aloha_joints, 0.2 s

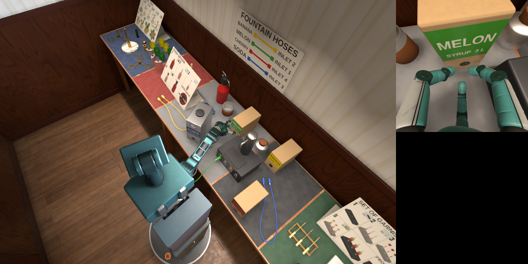R joints 78 30 70 12 -28 127, 181 -651 81, -21 -68 -70, -72 60 -36, 30, tips 0 -24 152, 20 12 152, -20 12 152. Torso joints 714. Base. Camera -241 62 1374, 37 -36 -86, -67 -74 2
[1.356, 0.516, 1.226, 0.213, -0.497, 2.219, 0.21, 0.000, -0.024, 0.152, 0.020, 0.012, 0.152, -0.020, 0.012, 0.152, 0.714, 0.000, 0.000, 0.000]

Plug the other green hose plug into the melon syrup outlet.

[1.372, 0.549, 1.171, 0.272, -0.486, 2.164, 0.21, 0.000, -0.024, 0.152, 0.021, 0.012, 0.152, -0.020, 0.012, 0.152, 0.714, 0.000, 0.000, 0.000]
